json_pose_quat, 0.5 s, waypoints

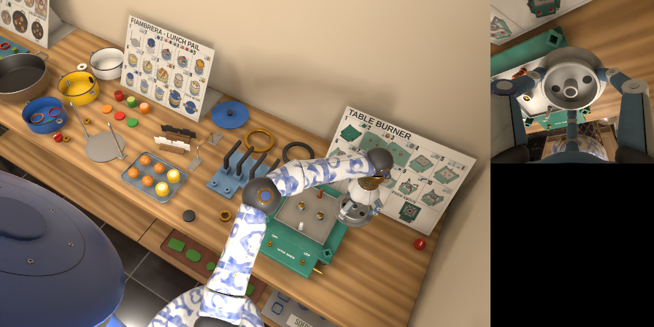R 615 -155 998, 1 1 -100, -78 -62 -2, 84, tips 0 -52 146, 42 23 147, -44 25 147. Base. Camera -85 -157 2079, 50 29 -81, 50 -86 1
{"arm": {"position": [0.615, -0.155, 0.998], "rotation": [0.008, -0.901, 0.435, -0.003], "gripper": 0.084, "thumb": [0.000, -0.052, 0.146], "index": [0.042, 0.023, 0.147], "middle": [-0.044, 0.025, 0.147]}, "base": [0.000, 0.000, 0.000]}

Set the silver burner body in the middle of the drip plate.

{"arm": {"position": [0.583, -0.040, 1.001], "rotation": [0.004, -0.898, 0.441, 0.001], "gripper": 0.070, "thumb": [0.000, -0.033, 0.144], "index": [0.013, 0.010, 0.139], "middle": [-0.014, 0.009, 0.139]}, "base": [0.000, 0.000, -0.001]}
